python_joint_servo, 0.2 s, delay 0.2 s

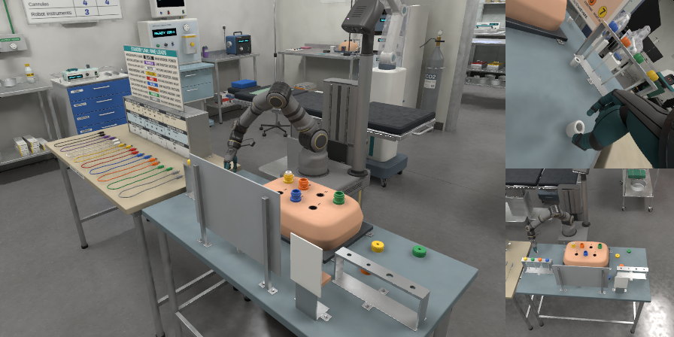R joints 13 33 -57 119 76 67 -129, 319 -274 48, 0 0 -100, 96 26 0, 24, tips 13 14 104, 13 65 105, 5 36 62. Torso joints 471. Base. Camera 1272 984 757, -60 -69 -40, -74 67 -4
arm.servo_j([0.225, 0.575, -0.990, 2.069, 1.330, 1.164, -2.245])
arm.gripper.move(0.024)
arm.move_thumb(0.013, 0.014, 0.104)
arm.move_index(0.013, 0.065, 0.105)
arm.move_middle(0.005, 0.036, 0.062)
torso.move(0.471)
base.move(0.000, 0.000, 0.000)

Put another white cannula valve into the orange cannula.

arm.servo_j([0.229, 0.581, -0.985, 2.070, 1.336, 1.162, -2.252])
arm.gripper.move(0.025)
arm.move_middle(0.006, 0.036, 0.062)
